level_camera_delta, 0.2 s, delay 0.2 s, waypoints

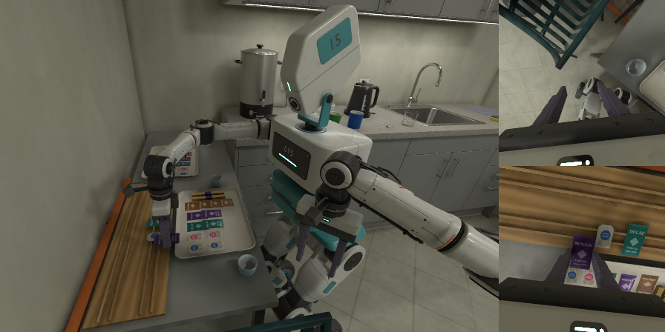R -236 594 590, -1 100 0, -22 0 98, 46. L 184 483 413, 0 100 0, -85 0 53, 70. Base. Camera 650, 2 48 88, 100 -5 0

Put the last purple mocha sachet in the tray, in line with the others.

R597501610500500499498 L500500500500501500500 B500500500
